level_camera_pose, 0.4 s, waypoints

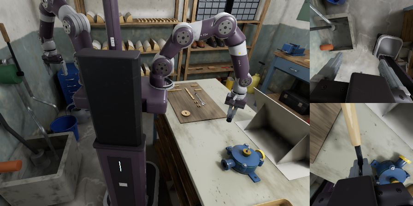R 432 560 714, 1 100 1, 87 0 -50, 11. L -626 453 996, 0 100 0, 100 0 -8, 94. Base. Camera 716, 1 56 83, 100 -2 0
R608640429501600501587500450011 L344613499500600500600500492094 B500500500

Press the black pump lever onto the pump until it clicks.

R610635399501600500600500507000
